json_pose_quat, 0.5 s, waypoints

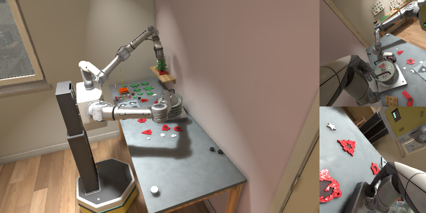R 564 -39 860, 13 35 -93, -94 35 0, 22, tips 14 24 134, 17 77 135, 6 47 80, -11 43 71. L 687 306 1257, 1 0 -100, -4 100 0, 38, tips 14 -24 134, 25 -78 136, 7 -78 136, -11 -78 131. Base. Camera 103 -1409 1845, 27 81 -52, 94 -34 -3
{"right": {"position": [0.564, -0.039, 0.860], "rotation": [0.156, -0.561, 0.805, 0.110], "gripper": 0.022, "thumb": [0.014, 0.024, 0.134], "index": [0.017, 0.077, 0.135], "middle": [0.006, 0.047, 0.080], "ring": [-0.011, 0.043, 0.071]}, "left": {"position": [0.687, 0.306, 1.257], "rotation": [0.004, -0.019, 1.000, -0.002], "gripper": 0.038, "thumb": [0.014, -0.024, 0.134], "index": [0.025, -0.078, 0.136], "middle": [0.007, -0.078, 0.136], "ring": [-0.011, -0.078, 0.131]}, "base": [0.000, 0.000, 0.000]}

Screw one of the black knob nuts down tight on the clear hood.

{"right": {"position": [0.564, -0.040, 0.861], "rotation": [0.155, -0.560, 0.806, 0.109], "gripper": 0.009, "thumb": [0.016, 0.033, 0.134], "index": [0.017, 0.066, 0.135]}, "left": {"position": [0.687, 0.306, 1.258], "middle": [0.007, -0.077, 0.135]}}
